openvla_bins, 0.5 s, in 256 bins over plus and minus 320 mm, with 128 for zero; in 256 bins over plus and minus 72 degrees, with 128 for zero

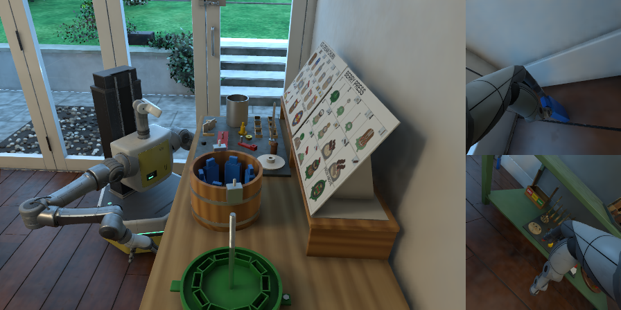R -378 441 1454, -2 87 50, 98 -9 19, 104, tips 9 -10 133, 25 112 135, 6 113 135, -11 113 131. L 337 194 2364, -2 87 50, -89 21 -40, 12, tips 15 -30 135, 16 -69 136, 7 -47 80, -11 -43 71. Base. Camera 1463, 2 -87 -50

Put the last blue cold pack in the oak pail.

128 128 128 128 128 128 255 128 128 128 128 128 128 128 128 128 128 128 128 128 128 128 128 128 128 0 128 124 127 129 131 127 128 128 126 128 128 127 128 128 128
